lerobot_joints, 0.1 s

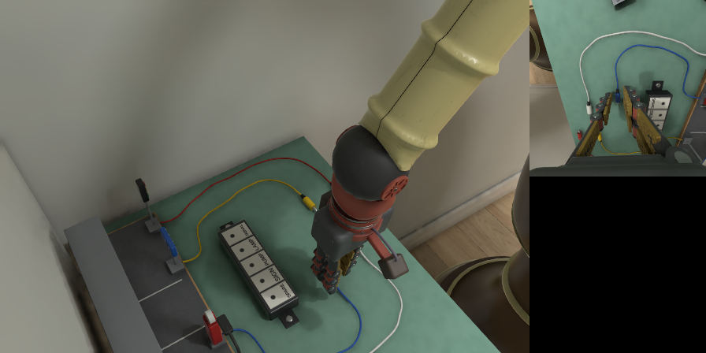R joints 2 26 34 90 -13 29 89, 590 -50 44, 1 -11 -99, 98 18 -1, 24. Torso joints 253. Camera 819 283 734, -22 -61 -76, -93 38 -3
{"j1.pos": 2.1, "j2.pos": 25.7, "j3.pos": 34.4, "j4.pos": 90.3, "j5.pos": -13.0, "j6.pos": 29.0, "j7.pos": 88.6, "grip.pos": 18, "t1.pos": 253.1}

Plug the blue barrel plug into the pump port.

{"j1.pos": 2.0, "j2.pos": 26.8, "j3.pos": 35.0, "j4.pos": 89.8, "j5.pos": -13.5, "j6.pos": 27.7, "j7.pos": 89.2, "grip.pos": 18, "t1.pos": 253.1}
